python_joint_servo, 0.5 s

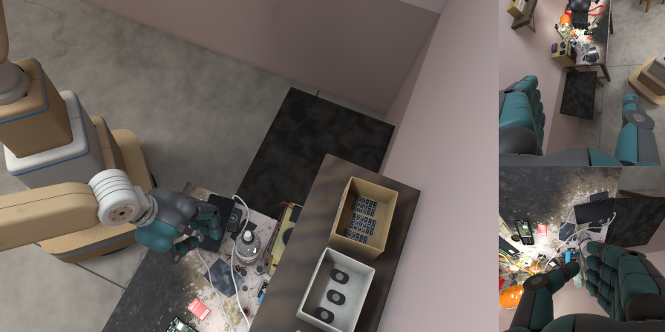R joints -27 81 103 -115 45 150, 379 -624 268, 39 -11 -91, 69 69 21, 11, tips 0 -18 177, 43 19 183, 14 19 183, -14 19 183, -43 19 183. L joints 70 8 57 62 -108 -5, 635 -55 568, -10 -67 -73, -74 54 -40, 156, tips 0 97 180, 43 -93 183, 14 -93 183, -14 -93 183, -43 -93 183. Torso joints 715. Camera 394 -917 1188, 15 40 -90, 94 -34 1
right.servo_j([-0.464, 1.422, 1.802, -2.008, 0.785, 2.621])
right.gripper.move(0.011)
right.move_thumb(0.000, -0.018, 0.177)
right.move_index(0.043, 0.019, 0.183)
right.move_middle(0.014, 0.019, 0.183)
right.move_ring(-0.014, 0.019, 0.183)
right.move_little(-0.043, 0.019, 0.183)
left.servo_j([1.223, 0.139, 1.003, 1.075, -1.884, -0.090])
left.gripper.move(0.156)
left.move_thumb(0.000, 0.097, 0.180)
left.move_index(0.043, -0.093, 0.183)
left.move_middle(0.014, -0.093, 0.183)
left.move_ring(-0.014, -0.093, 0.183)
left.move_little(-0.043, -0.093, 0.183)
torso.move(0.715)

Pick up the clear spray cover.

right.servo_j([-0.076, 1.172, 1.574, -2.105, 1.082, 2.420])
right.gripper.move(0.001)
right.move_thumb(0.000, 0.002, 0.169)
right.move_index(0.043, 0.010, 0.180)
right.move_middle(0.014, 0.008, 0.179)
right.move_ring(-0.014, 0.008, 0.179)
right.move_little(-0.043, 0.009, 0.180)
left.servo_j([1.222, 0.140, 1.007, 1.077, -1.885, -0.089])
